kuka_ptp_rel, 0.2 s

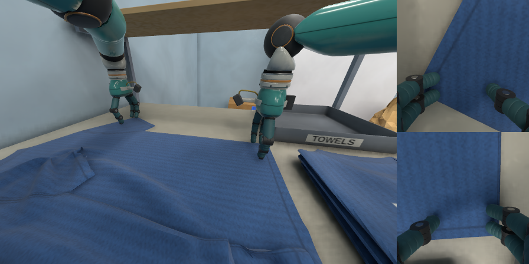R joints 92 39 -69 86 78 -87 67, 525 -62 24, 0 0 -100, 100 -2 0, 56, tips 0 -37 146, 12 36 147, -12 36 147. L joints 105 20 116 46 -92 -79 -44, 625 436 26, 1 0 -100, -100 0 -1, 55, tips 0 37 146, 12 -36 147, -12 -36 147. Torso joints 424. Base. Head 14 26. Camera 191 23 208, 87 22 -43, 25 -97 0

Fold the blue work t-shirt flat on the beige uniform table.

R: PTP_REL {A1 -0.04, A2 -0.03, A3 -0.03, A4 -0.07, A5 0.02, A6 0.01, A7 -0.13}
R: GRIP(55.9)
L: PTP_REL {A1 -0.15, A2 -0.01, A3 0.02, A4 -0.09, A5 0.09, A6 0.11, A7 0.04}
